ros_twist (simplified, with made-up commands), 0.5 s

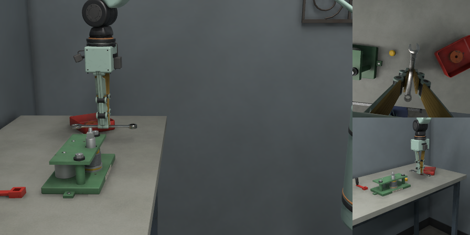R 347 -820 77, 0 -1 -100, -83 -56 0, 17. Base. Camera 1315 198 440, -78 -58 -25, -60 80 0

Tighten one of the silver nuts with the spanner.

twist: {linear: {x: 0.093, y: -0.003, z: 0.061}, angular: {x: 0.00, y: 0.00, z: 1.63}}
gripper: {position: 0.008}
cmd_vel: {linear: {x: 0.000, y: 0.000}, angular: {z: 0.000}}
